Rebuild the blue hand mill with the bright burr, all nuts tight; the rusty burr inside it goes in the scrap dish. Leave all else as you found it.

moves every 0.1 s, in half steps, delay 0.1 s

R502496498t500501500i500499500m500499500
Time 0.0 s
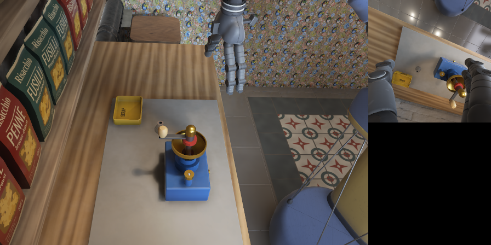C546 R535634437501600500536500407152t500408677i515590678m485590678e579530535

R501494494500504500500t500509500i500491500m500491500
R498490486500510500500t500512500i500488500m500488500
R495488479500514500500t500511499i500489499m500489499
R493492475500516500500t500508499i500490499m500490499
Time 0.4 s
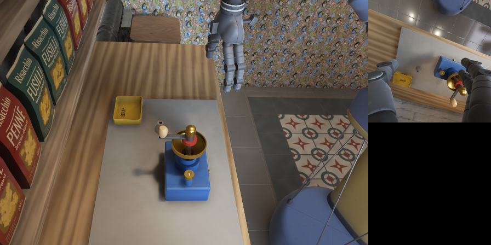C546 R535633436501600500531500405138t500419677i515579679m485579679e579530534

R493494475500518502500t500506500i500489500m500489500
R493496477500518502500t500506500i500488500m500488500
R493496477500518500500t500506500i500488500m500488500
R493498475500518500500t500507500i500488500m500488500
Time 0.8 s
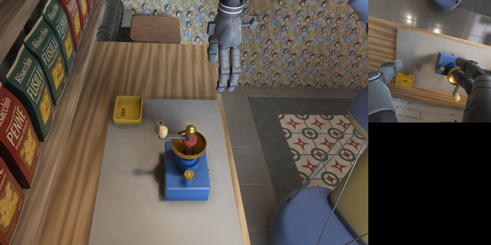C546 R532633430501600500517500402113t500428677i515564678m485564678e576529529

R493498475500520500500t500508500i500488500m500488500
R493498475500520500500t500509500i500488500m500488500e490500481
R493498477500520500500t500509500i500488500m500488500e490500481
R493498475500520502500t500509500i500488500m500488500e488502482
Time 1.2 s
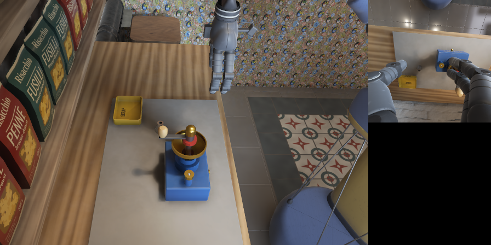C546 R530633426501600500505500400091t500437677i515551678m485551678e574529525

R493500475500522502500t500510500i500488500m500488500e486506482
R493500475500522500500t500510500i500495500m500495500e486506482
R493500477500522500500t500511500i500495500m500495500e486506482
R491498475500522500500t500512500
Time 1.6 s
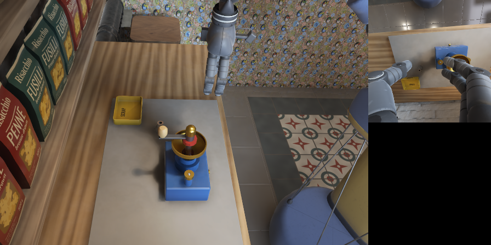C546 R528633421501600500489500401068t500449677i515540678m485540678e572529520

R493498475500522502500t500507500i500499500m500499500
R493500475500522502500t500511498i500489498m500489498
R493500477498524500500t500504500i500499500m500499500
R493500477498524500500t500513497i500490498m500490498
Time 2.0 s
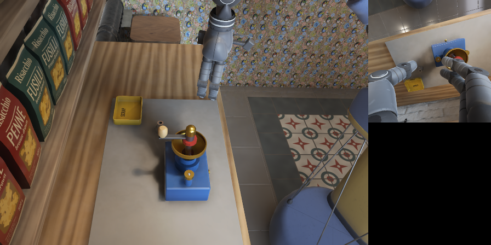C546 R526634416500600500473500404049t500462676i515533677m485533677e570529515

R493500475500524500500t500500501i500504501m500504501
R493500475500522502500e489502474
R493500475500522502500e497494473
R493500477500524500500e503484472
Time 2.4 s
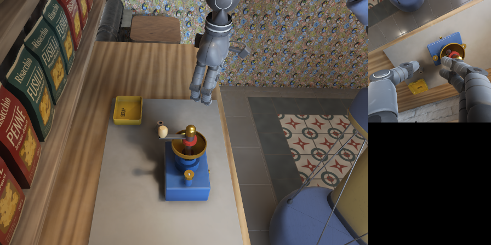C546 R523634411500600500455500411050t500463677i515536678m485536678e567529509

R493500477500524500500t500499500e502486470
R493500475500522502500e495496475
R493502475500522502500e489506478
R493502477500522500500e486510480
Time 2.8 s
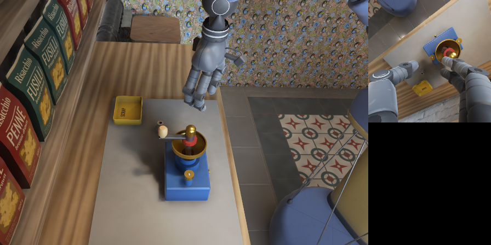C546 R521635406500600500441500420051t500462677i515536678m485536678e567527503

R493502477500522500500e486512480
R493502475500522500500e486512480
R493500475500522500500e486510480
R493502475500520500500
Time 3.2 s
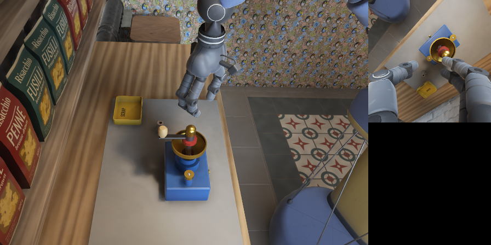C546 R519636401501600500428501430052t500462677i515536678m485536678e565528498

R493504477500520502500
R493504477500520502500
R493502477500518500500
R493502475500518500500
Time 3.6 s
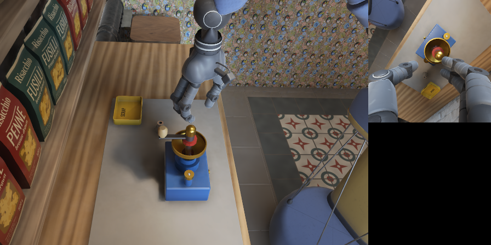C546 R517637397500600500420500440052t500462677i515536678m485536678e563530495

R493504475500518502500
R495506477500518502500
R495508479498516500500
R494510481498514500500e490512483
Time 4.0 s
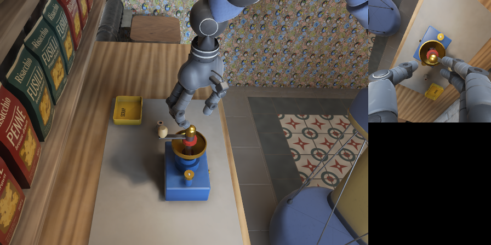C546 R515639392500600500413500451052t500462677i515536678m485536678e561532490

R497508488500510500500
hold
R502498498
hold
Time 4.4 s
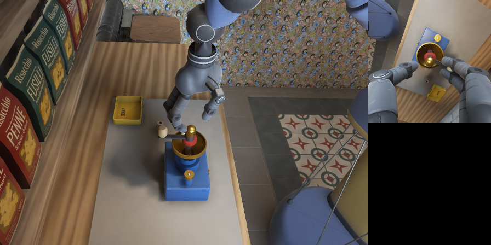C546 R515640390500600500410500456052t500462677i515536678m485536678e560533488

hold
hold
R504496499
R506494497
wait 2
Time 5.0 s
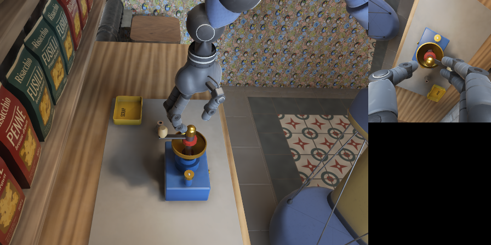C546 R515640390500600500410500456052t500462677i515536678m485536678e560533488

hold
R502508502t500505500i500495500m500495500
R501518504t500508500i500493500m500493500
R502522502t500511497i500491498m500491498
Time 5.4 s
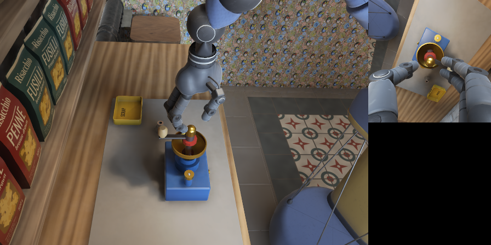C546 R515642391500600500410500456044t500466677i515533678m485533678e559534488

R502522500t500503500i500497500m500497500
R502522500t500504500i500496500m500496500
R502522500t500502501i500497501m500497501
R502520500t500506499i500495499m500495499
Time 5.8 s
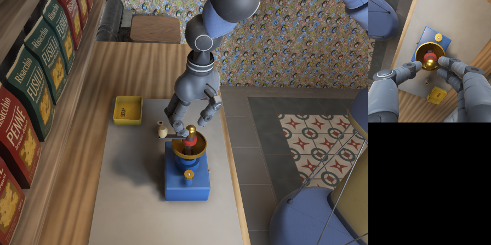C546 R514647391500600500410500456033t500472676i515528678m485528678e558536489

R502518498t500519493i500485495m500485495
R502514498t500505500i500494500m500494500
R502508498t500499501i500501501m500501501e496504500
R502504498t500514495i500493498m500491497
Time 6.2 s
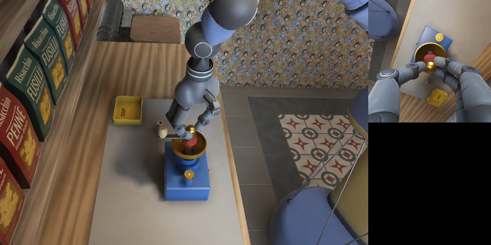C546 R515650391500600500410500456019t500479675i515519677m485521677e557539489

R502500498t500531484i500479490m500478490
Rt500537478i500473487m500472487
R500496498500494502500t500535479i500477489
R500496500500460502500t500536479i500475489m500471487
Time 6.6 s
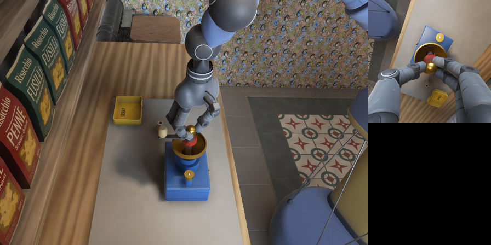C546 R515651391500600500411500455013t500482674i515516675m485519676e557538489

R500496500500422500500e509484493
R498494500500402500500
R498496498500396500500m500471487e516474486
R498496498500394500500
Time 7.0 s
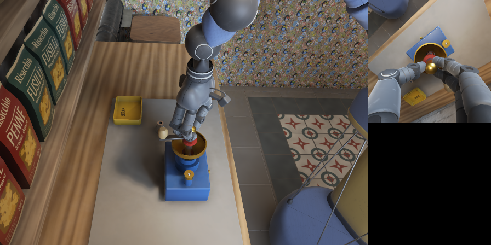C546 R515651392500600500454500411013t500481674i515515675m485519676e559534487

R498494498500394502500e516474482
R499496496500394502500
R499496496500394502500e519472478
R499496494502394500500
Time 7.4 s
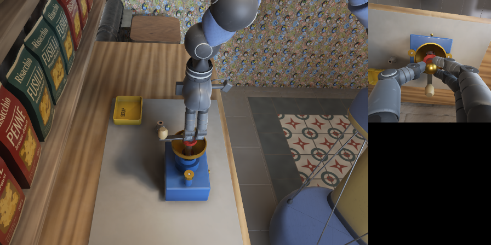C546 R514651392500600500528500404013t500481674i515516675m485519676e563528484

R501494494502394500500
R501496494500394500500e519472476
R501496494500394502500
R503496492500394502500
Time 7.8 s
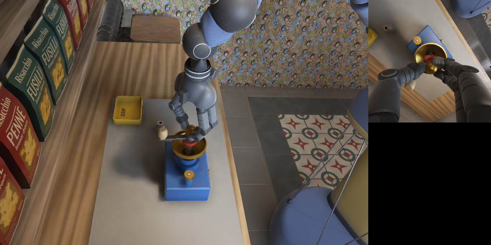C546 R513651392500600500586500449013t500481674i515516675m485519676e568521480

R503496492500392500500e522474470
R505496493500392500500e526470467
R505496493500394502500e524472467
R507496495500398502500e517482476
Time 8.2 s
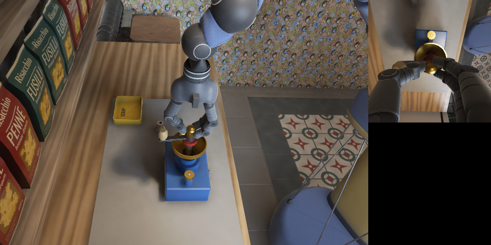C546 R513651391501600500599499513013t500481674i515516675m485519676e572516475

R507496495500398502500e508492487
R506496497500398502500e499500494
R506496497500398500500e496504498
R506496499500400500500e496506500
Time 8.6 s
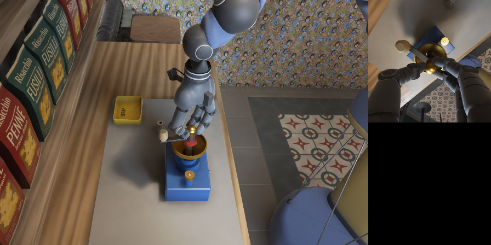C546 R513651390500600500565500576013t500482674i515516675m485519676e575513472

R506496499500400502500e496506501
R506496501500400502500e496504501
R506496501500398500500e494504501
R506496501500398500500e494504501
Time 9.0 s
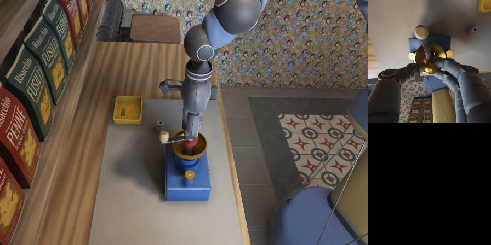C546 R514651390500600500498500600013t500481674i515516675m485519676e575513472

R506496501500400500500e496504501
R504496502500400500500e496506501
R504496502500400500500e496506503
R502496502500402500500t500533482i500479491m500473488e496506503
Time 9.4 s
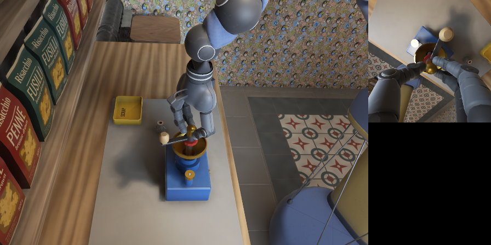C546 R514651390500600500432500573013t500481674i515515675m485519676e575513472

R502496502500428500500t500516494i500490497m500487496e491508507
Rt500499500i500500501m500500501e484516512
R500496500500524500500t500498500i500501500m500501500e462540534
R500498498500570500500i500501499m500501499
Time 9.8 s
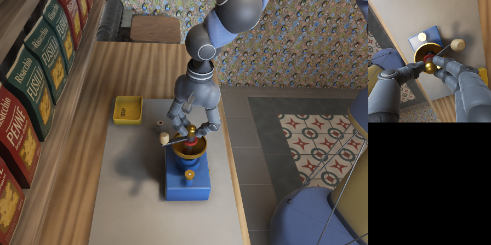C546 R515651391500600500409500542017t500479675i515517676m485520677e575514473

R500498498500596500500i500501499
R502498498500604500500
R502496496500606500500
R502496498500606500500t500502499
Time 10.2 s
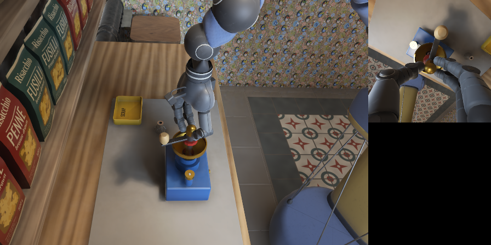C546 R514651391500600500456500590019t500478675i515518675m485521676e567522480

R500496498500604500500t500502499
R502498498500604500500t500502499m500499500e476534513
R502498498500604500500t500502499
R502498498500604500500t500502499i500498500
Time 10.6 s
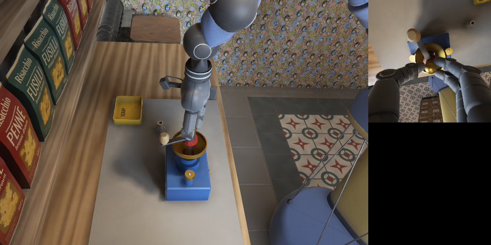C546 R514651391500600500530500595019t500478674i515519676m485522676e562529484

R502498498500604500500e479534509
R502498498500604500500
R502496498500606500500m500498500
R504496499500604500500i500497499e483530508
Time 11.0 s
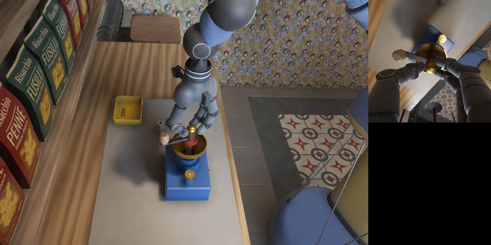C546 R513651391500600500587500549019t500479674i515519676m485522676e558535487

R504498499500602500500
R502498498500600500500t500502500i500496498
R502498498500600500500m500500499e485526506
R502498498500600500500m500501500
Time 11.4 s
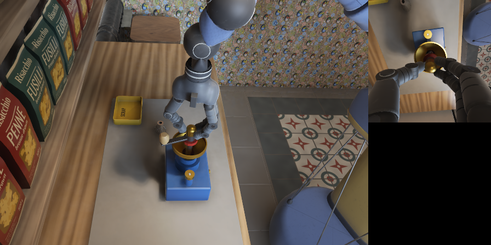C546 R513651391500600500597500478019t500478674i515519676m485520676e555541490

R504496499500600500500i500496498
R504498499500600500500t500503499i500495498e487526506
R504496499500600500500
R504496497500600500500t500504499
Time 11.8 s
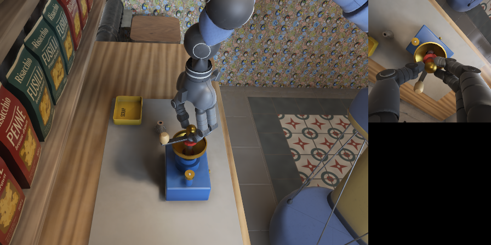C546 R514651392500600500558500419019t500478675i515519675m485521676e553546491

R502498496498600500500e487524504
R502496498498596500500
R502496498500592500500t500505498i500496499e496508500
R502498496500592500500e505492495
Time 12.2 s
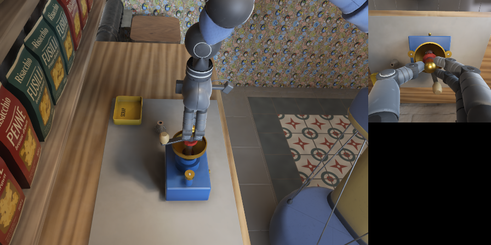C546 R514651392500600500483500401019t500478675i515518675m485521676e551550492

R504498497500592500500t500505498
R504496497500594500500t500498502i500505503m500499502e494512501
R502498498500596500500t500496502i500507503
R502498496500592500500m500498501e492518501
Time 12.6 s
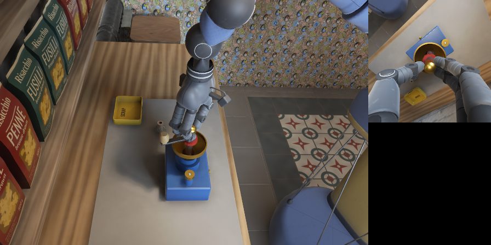C546 R514651391500600500425500434023t500475676i515521677m485521678e550551492

R502500496500560500500t500515495i500489497m500490496
Rt500531486i500475491m500478491
R504494499t500541477i500467485m500471485
R502494498t500538478i500474488
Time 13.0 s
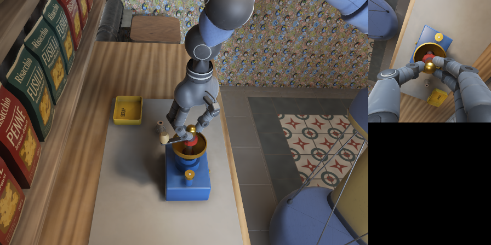C546 R514651391500600501410500456015t500479675i515515676m485517677e550552492

R502494498500494500500t500536480i500476489m500472487e502496502
R502494500500460500500t500534482i500479490m500474488e510478499
R502494500500422500500t500532484i500480492m500475489
R502494500500402500500t500531485i500481492m500476490e511478495
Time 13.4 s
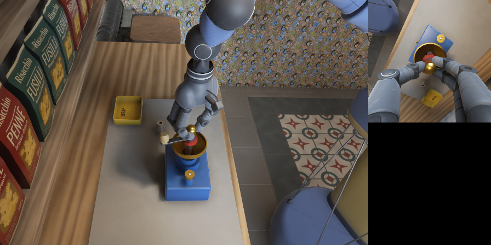C546 R515651391500600500420500440013t500480675i515514676m485517677e551550492

R500494500500398500500t500530485
R500494500500398502500t500529486i500482492m500477490e511478495
R500494498500400500500t500528487i500483493m500478491
R498494498502400500500t500527487i500484493m500479491
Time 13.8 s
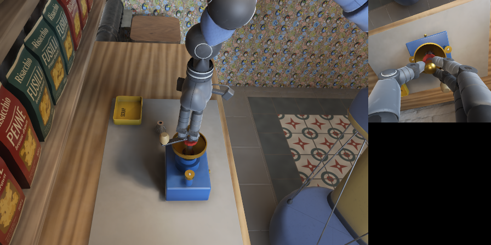C546 R515651392500600500480500402014t500480675i515515676m485517677e553545491

R498494498502398500500e512478487
R498494498500398502500t500525488i500485494m500480492
R499494496500400502500t500525489e513476490
R499494496500400500500m500481492
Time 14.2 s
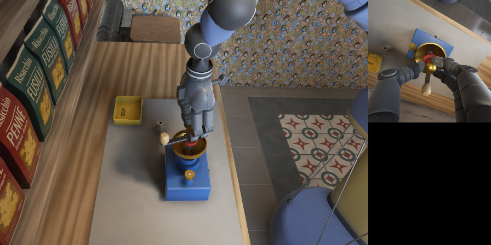C546 R514651392500600500549500413014t500479675i515515676m485517677e556540490

R499494496502398500500t500524489i500485494e512474483
R501494494500396502500
R501494494500394502500t500522490i500486495m500482493e516472484
R501494494500394502500i500487495
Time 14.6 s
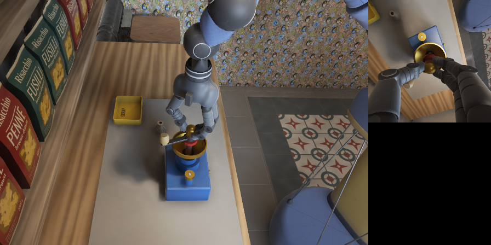C546 R514651391500600500595500468014t500479675i515515676m485517677e558535488

R503494494500394502500m500483493
R503496494500394502500t500521491i500487495e517472480
R505496495500394502500
R505496495500394502500t500520491i500488495m500483493
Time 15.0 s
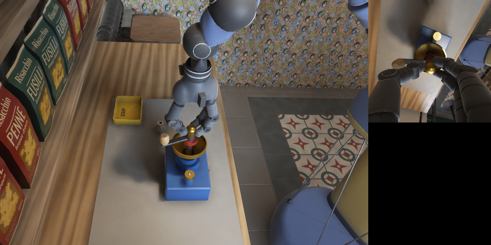C546 R514651391500600500586500551014t500480676i515515677m485518677e564527483

R505496495500394500500t500519492m500484494e521472476
R507496495500394500500
R507496495500396502500
R506496497500396502500
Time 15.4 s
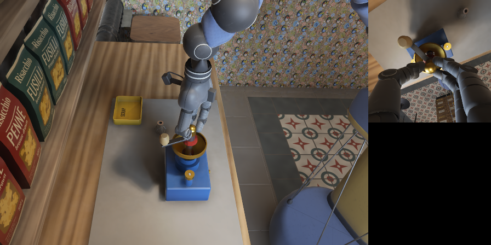C546 R514651391500600500536500593014t500480676i515515677m485518677e567522480

R506496497500394500500e523472475
R506496497500394500500
R508496499500398500500
R506496499500400500500
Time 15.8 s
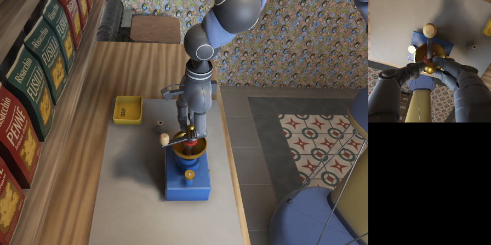C546 R514651390500600500455500589014t500480676i515516677m485518677e574514474

R506496501500400500500e507492489
R506496501500400500500t500517493i500490496m500485494e498502502
R506496501500428500500t500508498i500495499m500493498e491510509
Rt500499500i500501500m500501500e484516512
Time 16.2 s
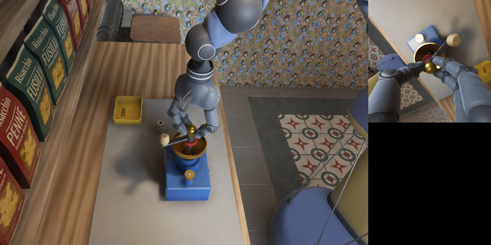C546 R514651391500600500410500543015t500479676i515516677m485518677e576513473

R504496499498524500500t500498500i500501500m500502500e462542534
R502498498498570500500t500497500i500502500m500502500
R502498500500598500500t500497499i500502499m500501499
R502498498500606500500
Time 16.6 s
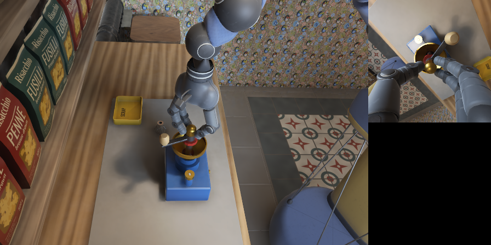C546 R514650391500600500432500574022t500476676i515519677m485521678e569520479

R502498496500606500500t500499500m500501500
R502498498500606500500t500501500i500501500
R500498498500604500500t500501500
R500496498500604500500
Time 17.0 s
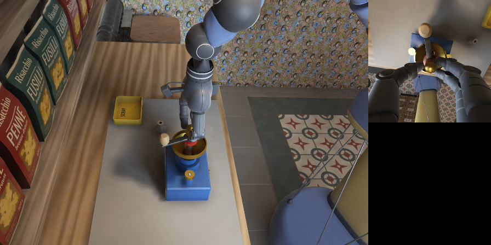C546 R514651390500600500502500600023t500476675i515521677m485522678e564527484

R502496498500604500500e476532511
R502498498500604500500
R502498500500604500500i500499500e481532510
R502498500500606500500
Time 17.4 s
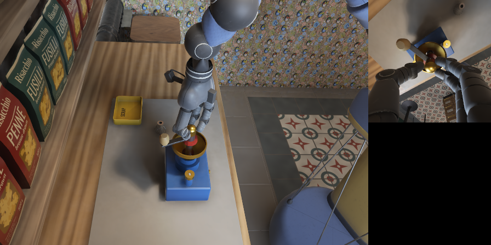C546 R514651391500600500570500571023t500476675i515521677m485522678e559533486

R502498500500606500500e481532510
R502496500500604500500
R502498500500600500500
R502498500500600500500e485528508
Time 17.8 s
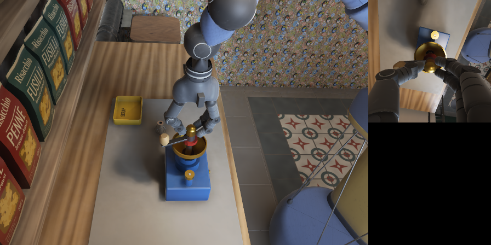C546 R514650391500600500599500513023t500476675i515520677m485522678e557538488

R504498500500600500500
R504496500500600500500
R504496499498600500500e487526506
R504498499500600500500
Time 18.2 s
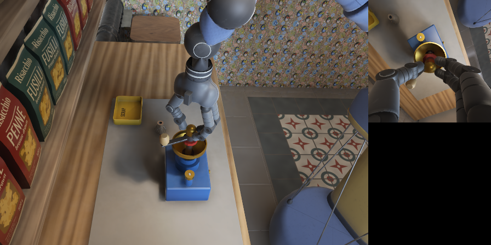C546 R514650391500600500578500437023t500476675i515520677m485522678e553544491

R504498499500600500500
R504498500500600500500e487524504
R504498500500598500500
R506496499500596500500
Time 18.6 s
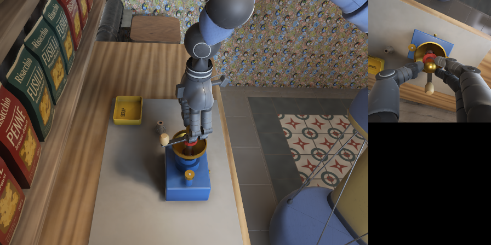C546 R514651392500600500525500403023t500476675i515520677m485522678e552548492

R504496499500594500500e494512501
R504498499500592500500e504490497
R506498497500590500500e502494498
R506496497498592500500t500497501i500503501
